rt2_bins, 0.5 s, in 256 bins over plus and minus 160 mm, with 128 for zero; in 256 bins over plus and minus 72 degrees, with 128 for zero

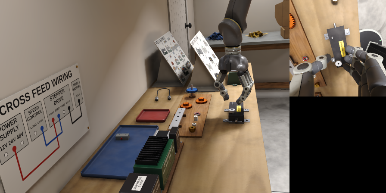R 477 -112 90, 0 0 -100, -99 -15 0, 36, tips 0 -31 176, 30 29 178, 0 29 178, -30 29 178. Base. Camera -36 990 520, 64 -70 -32, -76 -64 -11

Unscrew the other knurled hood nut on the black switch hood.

0 120 157 122 129 128 65 194 128 128 128 128 128 128 128 128 128 128 128 128 128 128 128
